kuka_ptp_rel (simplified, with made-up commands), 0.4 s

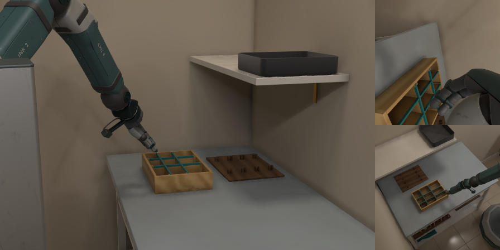R joints 46 41 100 -12 -53, 507 -489 957, -8 -61 -79, 99 -11 -2, 45, tips 15 17 124, 24 77 125, 6 77 126. Torso joints 673. Base. Camera -867 -62 1350, 91 -36 -22, -37 -93 0

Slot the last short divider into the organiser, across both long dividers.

PTP_REL {A1 -0.09, A2 -2.77, A3 4.29, A4 -1.55, A5 0.06}
GRIP(44.5)
